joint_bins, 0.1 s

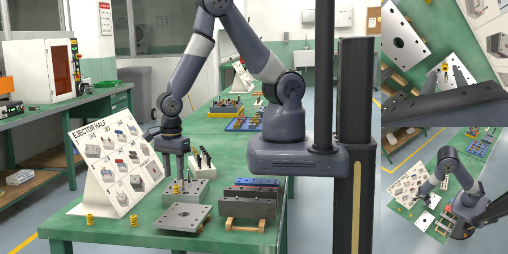R joints -31 45 103 0 33 -35, 392 204 105, -1 0 -100, 92 -40 0, 41. Torso joints 592. Base. Camera 12 1453 531, 24 -95 -21, -97 -24 -5

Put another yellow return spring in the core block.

123 135 115 128 134 133 103 128 128 128 128
